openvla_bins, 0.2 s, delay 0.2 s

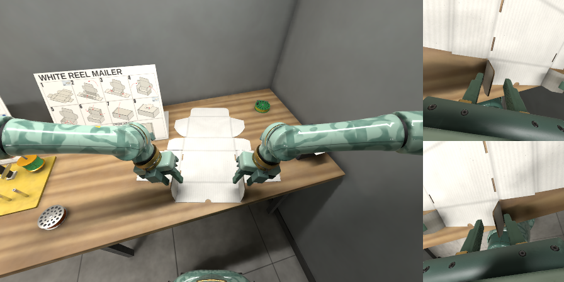R 101 128 543, -30 61 73, 95 20 23, 40. L -124 127 543, 32 61 73, 95 -20 -25, 40. Base. Head 0 50. Camera 567, 0 -64 -77

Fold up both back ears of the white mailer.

140 105 151 128 139 118 93 117 105 150 128 117 137 93 128 128 128 128 128
